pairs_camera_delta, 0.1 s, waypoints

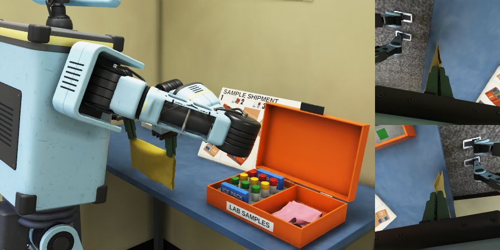R -52 88 1423, 0 89 46, -76 30 -58, 2. L -197 37 1582, 17 95 27, 75 -30 59, 2. Base. Camera 636, 2 -96 -28

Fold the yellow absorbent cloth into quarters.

R: position x=+7 y=+12 z=+10 rotation rx=+0.0 ry=+0.0 rz=+0.0 grip=-1 | L: position x=+7 y=+12 z=+10 grip=-1 | base forward=+0 left=+0 turn_left=+0.0
